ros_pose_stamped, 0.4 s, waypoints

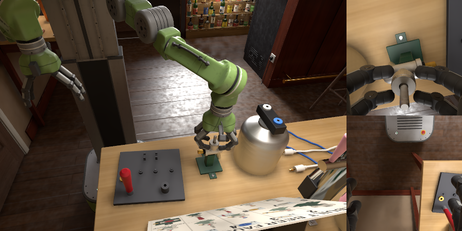R 314 -56 254, 0 0 -100, 0 100 0, 126, tips 18 -74 147, 18 74 147, -18 74 147, -18 -74 147. L 471 407 107, -1 0 -100, -28 -96 0, 25, tips 19 20 131, 18 -20 130, -18 -20 131, -18 20 130. Base. Camera 888 189 644, -73 15 -67, 20 98 0
right_pose: {position: {x: 0.3135, y: -0.0558, z: 0.2542}, orientation: {x: 0.000, y: -1.000, z: 0.001, w: 0.001}}
right_gripper: {position: 0.1261}
right_thumb: {thumb_x: 0.0184, thumb_y: -0.0738, thumb_z: 0.1467}
right_index: {index_x: 0.0184, index_y: 0.0736, index_z: 0.1467}
right_middle: {middle_x: -0.0184, middle_y: 0.0736, middle_z: 0.1467}
right_ring: {ring_x: -0.0184, ring_y: -0.0736, ring_z: 0.1467}
left_pose: {position: {x: 0.4713, y: 0.4072, z: 0.1071}, orientation: {x: 0.990, y: -0.143, z: -0.003, w: 0.000}}
left_gripper: {position: 0.0246}
left_thumb: {thumb_x: 0.0187, thumb_y: 0.0202, thumb_z: 0.1306}
left_index: {index_x: 0.0184, index_y: -0.0204, index_z: 0.1303}
left_middle: {middle_x: -0.0184, middle_y: -0.0200, middle_z: 0.1306}
left_ring: {ring_x: -0.0184, ring_y: 0.0203, ring_z: 0.1304}
base: {forward: 0.0000, left: 0.0000, turn_left: 0.000}

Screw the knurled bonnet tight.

right_pose: {position: {x: 0.3137, y: -0.0558, z: 0.2542}, orientation: {x: 0.000, y: -1.000, z: 0.001, w: 0.001}}
left_pose: {position: {x: 0.4714, y: 0.4075, z: 0.1068}, orientation: {x: 0.950, y: 0.312, z: -0.002, w: -0.001}}
left_gripper: {position: 0.0247}
left_thumb: {thumb_x: 0.0187, thumb_y: 0.0207, thumb_z: 0.1301}
left_index: {index_x: 0.0184, index_y: -0.0209, index_z: 0.1304}
left_middle: {middle_x: -0.0184, middle_y: -0.0202, middle_z: 0.1301}
left_ring: {ring_x: -0.0184, ring_y: 0.0209, ring_z: 0.1300}
base: {forward: -0.0002, left: 0.0000, turn_left: 0.000}
